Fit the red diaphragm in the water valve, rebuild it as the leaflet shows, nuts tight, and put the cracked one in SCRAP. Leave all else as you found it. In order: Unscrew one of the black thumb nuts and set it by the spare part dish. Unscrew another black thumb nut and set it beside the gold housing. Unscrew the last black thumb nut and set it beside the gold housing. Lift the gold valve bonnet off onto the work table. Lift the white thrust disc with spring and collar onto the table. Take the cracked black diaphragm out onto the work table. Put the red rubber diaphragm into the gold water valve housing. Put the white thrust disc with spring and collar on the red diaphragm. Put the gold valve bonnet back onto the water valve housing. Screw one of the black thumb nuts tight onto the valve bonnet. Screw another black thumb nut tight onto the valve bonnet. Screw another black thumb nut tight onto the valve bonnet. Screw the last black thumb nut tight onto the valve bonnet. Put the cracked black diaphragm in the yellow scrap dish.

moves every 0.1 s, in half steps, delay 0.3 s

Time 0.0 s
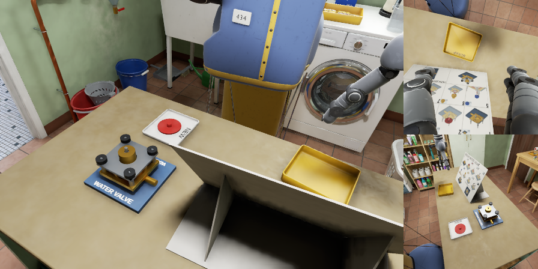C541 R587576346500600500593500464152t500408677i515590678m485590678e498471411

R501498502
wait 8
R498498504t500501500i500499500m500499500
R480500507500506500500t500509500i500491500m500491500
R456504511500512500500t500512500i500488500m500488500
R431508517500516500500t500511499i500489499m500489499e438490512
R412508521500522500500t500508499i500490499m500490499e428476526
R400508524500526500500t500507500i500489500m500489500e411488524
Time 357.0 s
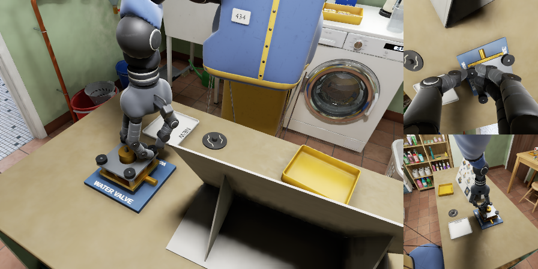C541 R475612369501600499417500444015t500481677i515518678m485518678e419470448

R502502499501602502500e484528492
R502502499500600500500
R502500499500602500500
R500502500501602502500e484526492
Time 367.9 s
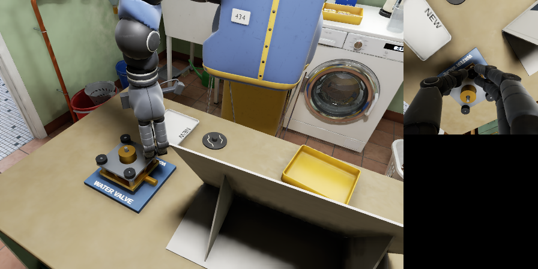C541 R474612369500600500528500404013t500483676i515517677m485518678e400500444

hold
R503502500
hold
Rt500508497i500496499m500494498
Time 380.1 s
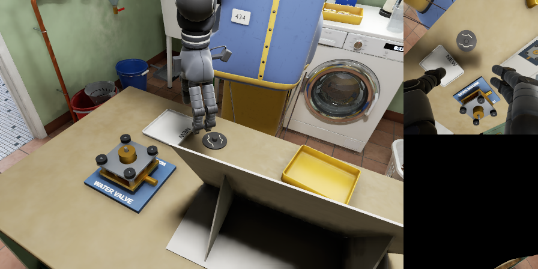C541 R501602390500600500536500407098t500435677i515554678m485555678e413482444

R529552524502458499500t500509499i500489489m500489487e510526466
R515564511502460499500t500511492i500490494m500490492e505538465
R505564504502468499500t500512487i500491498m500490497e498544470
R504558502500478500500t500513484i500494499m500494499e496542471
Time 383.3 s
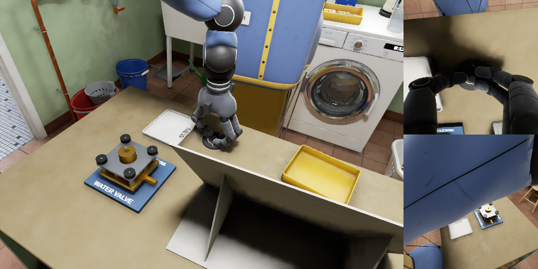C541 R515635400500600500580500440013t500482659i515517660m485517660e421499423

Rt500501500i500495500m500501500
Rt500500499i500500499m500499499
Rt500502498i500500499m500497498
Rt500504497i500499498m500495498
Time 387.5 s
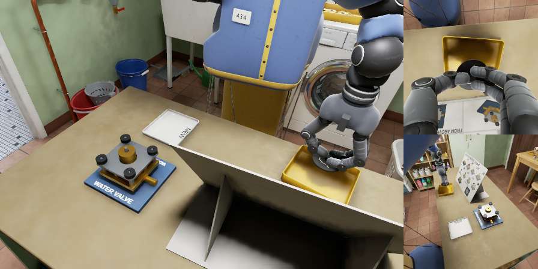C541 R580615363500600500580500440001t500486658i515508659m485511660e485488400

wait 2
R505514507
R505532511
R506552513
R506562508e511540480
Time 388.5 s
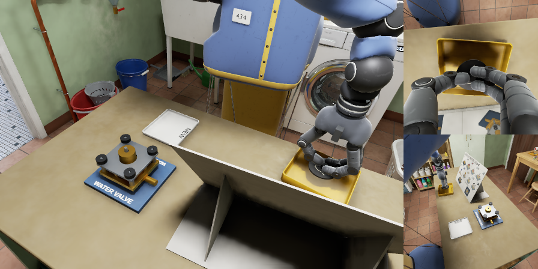C541 R581626364500600501580500440001t500486658i515508659m485511660e486495397

hold
hold
Rt500503499i500499500m500496498
Rt500501499m500499499
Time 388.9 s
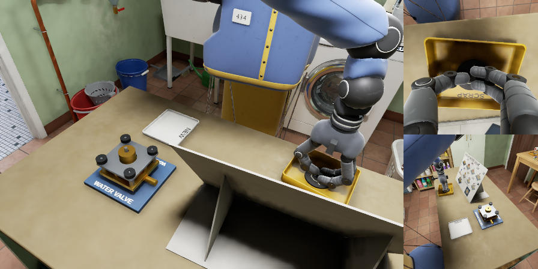C541 R581634365500600501580500440001t500486658i515508659m485511660e487500395

Rt500499500i500501500m500501500
Rt500498500i500502500m500502500
Rt500497500i500504500m500503500
R501500502t500496500i500505500m500504500
Rt500491500i500514500m500511500
Ri500516500m500512500
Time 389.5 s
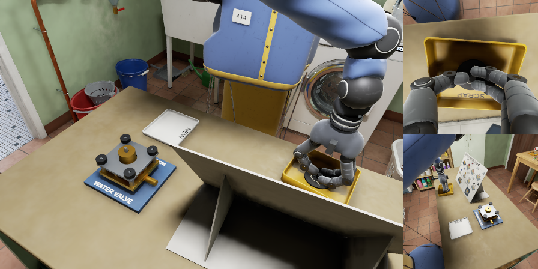C541 R581634365500600500580500440004t500485658i515509659m485513660e487500395

Rt500493501i500510501m500511501
Rt500496501i500503501m500507501
R501496502i500499501
R501492502i500498501
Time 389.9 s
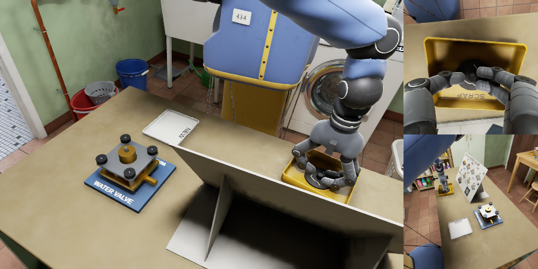C541 R581634365500600500580500440024t500477658i515523659m485522659e487500395

R501482502t500501500m500498500
R501466502t500502500i500499500m500496500
R501452502m500496500
R501438502e495462518
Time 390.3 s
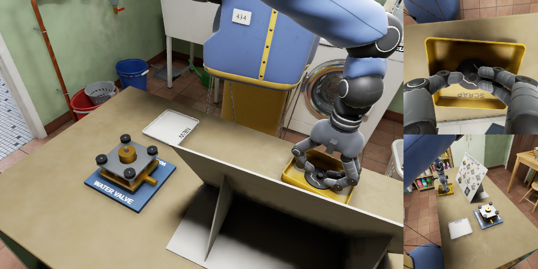C541 R581633365500600500580500440029t500474659i515523661m485527660e487500395

R501434502e498458521
R501456502m500499500
hold
hold
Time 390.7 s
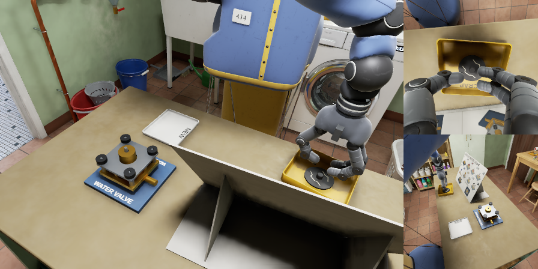C541 R581622365501600500580500440025t500476659i515522661m485523660e486494398

R503500500
hold
hold
hold
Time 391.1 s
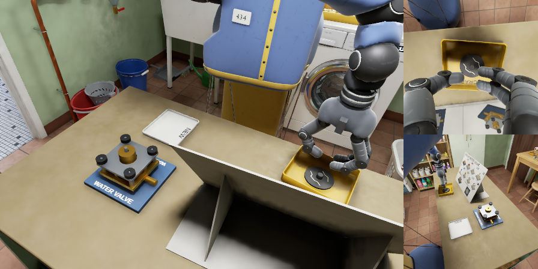C541 R581619365500600500580500440024t500476659i515522661m485523660e485490399

R502498503
hold
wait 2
R501462502t500492500i500509500m500508500
R500424503t500486504i500517507m500517508
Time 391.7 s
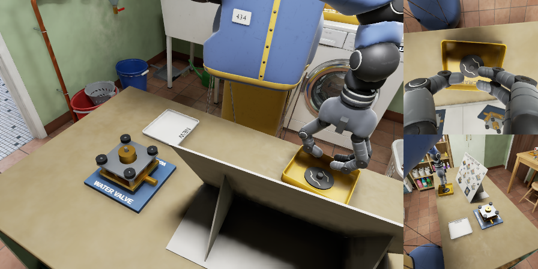C541 R581619365500600500580500440024t500476659i515522661m485523660e486490399

R495402513t500483512i500522517m500522517e484444533
R486400529t500473517i500526516m500527516e479440539
R479408547t500472512i500521508m500521508e466446541
R471418560t500471506i500526503m500526503e456452541
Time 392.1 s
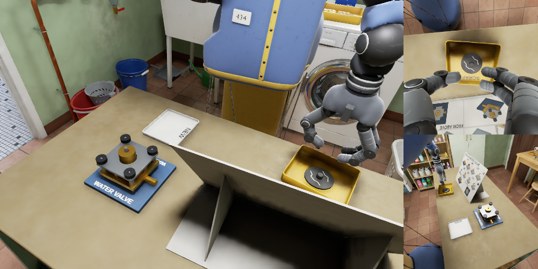C541 R581608365501600500580500440045t500466661i515534665m485534665e484486402

R468430562t500473501i500528501m500528501e454458540
R473440558t500474500i500527501m500527501e459466536
R479452547t500485501m500516500
R486468532t500493501i500511499m500511499
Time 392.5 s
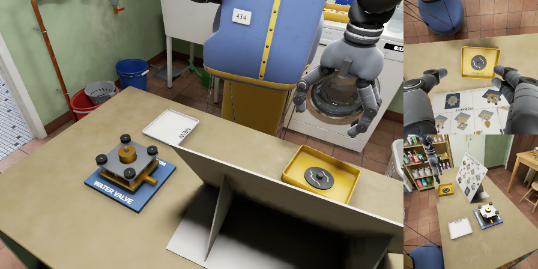C541 R576589376501600499580499440111t500432677i515565678m485565678e477473411

R495484518t500495499
Rt500496499
hold
hold
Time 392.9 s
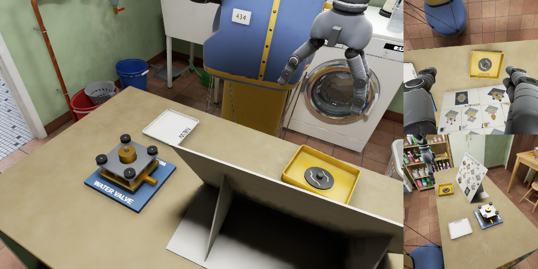C541 R571581385501600500580499440152t500412678i515589678m485589678e470467418

R501498502
hold
hold
hold
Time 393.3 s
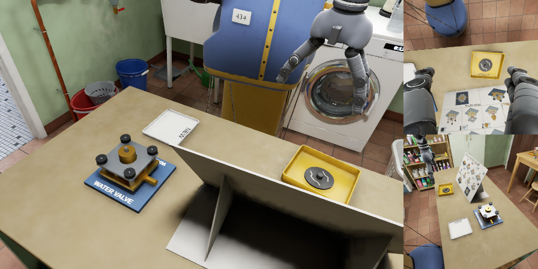C541 R571581385500600500580500440152t500408677i515591678m485591678e470467419

hold
hold
hold
hold
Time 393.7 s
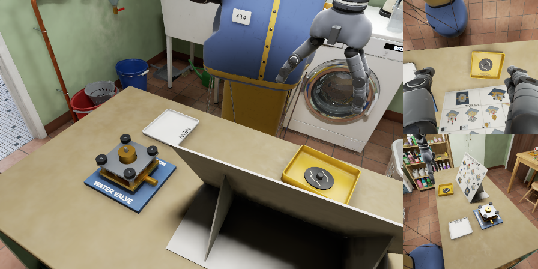C541 R571581385500600500580500440152t500408677i515591678m485591678e469467419

hold
hold
hold
hold
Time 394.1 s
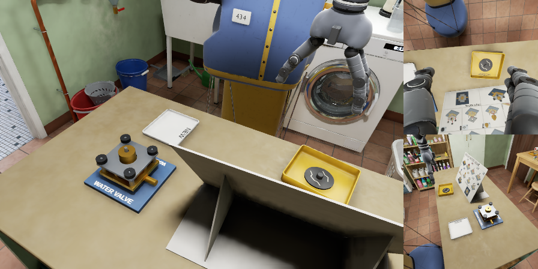C541 R571581385500600500580500440152t500408677i515591678m485591678e469467419

done
